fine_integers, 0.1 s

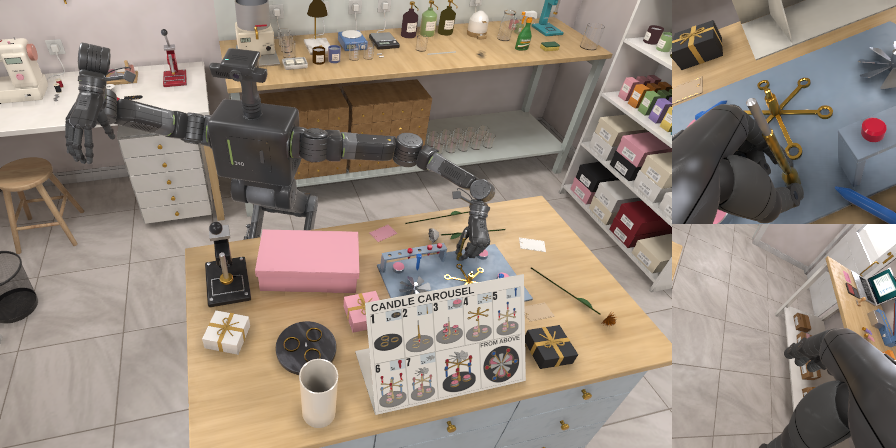R 479 -247 455, 0 0 -100, 100 0 0, 96, tips 15 -12 123, 21 106 124, 4 106 125, -13 107 122, -28 104 102. L 223 769 30, 16 -34 -92, -90 -43 0, 5, tips 15 -32 125, 15 -60 126, 6 -43 74, -10 -40 66, -22 -39 59. Base. Camera 1431 575 1186, -73 -14 -67, -21 98 2
47908,-24749,45468,22203,22194,28,9600,1494,-1202,12307,2112,10563,12424,395,10632,12533,-1255,10667,12163,-2815,10435,10223,22336,76876,2966,24446,-15512,4859,527,1500,-3151,12494,1540,-6027,12619,620,-4330,7400,-1014,-3989,6576,-2163,-3886,5932,0,0,0

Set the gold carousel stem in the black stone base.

47896,-24765,45469,22203,22193,31,9600,1492,-1200,12307,2112,10562,12425,393,10631,12533,-1256,10666,12164,-2816,10434,10224,22361,76872,3031,24426,-15669,4832,0,1500,-3551,12294,1639,-5527,12419,614,-4339,7401,-1022,-3998,6573,-2137,-3885,5915,2,0,-1
